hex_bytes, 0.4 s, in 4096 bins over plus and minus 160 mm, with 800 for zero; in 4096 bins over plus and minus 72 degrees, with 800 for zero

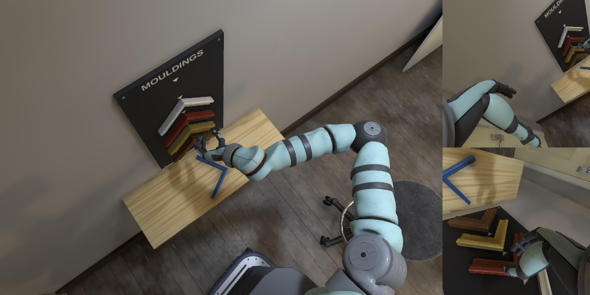R -40 913 348, -26 36 89, -83 39 -40, 25, tips 13 21 104, 18 58 105, 4 59 105. L -160 597 -157, 0 100 0, 75 0 -66, 81, tips 13 10 103, 18 -89 104, 3 -89 105. Base. Camera 1235, 0 95 33, 100 0 0

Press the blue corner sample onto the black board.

A858E8855837975930B0C800800800800800800800800800800800800800800800000800800800800800800800800800800800800
